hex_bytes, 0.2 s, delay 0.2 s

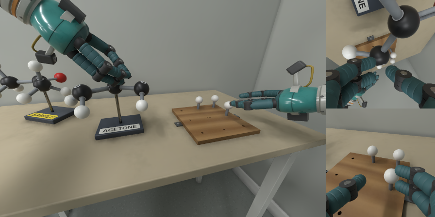R 233 129 346, -54 31 78, 82 -2 57, 38, tips 0 -28 145, 12 27 147, -12 27 147. L -94 38 288, 63 67 39, -14 -40 91, 12, tips 0 15 145, 12 -14 146, -12 -14 146. Base. Head 2 24. Camera 1031, 0 40 91, 100 0 0

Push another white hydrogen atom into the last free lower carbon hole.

7E282082A7FD8197FDB2E800800800800800800800800800800800800800800800E73800800800800800800800800800800800800800800
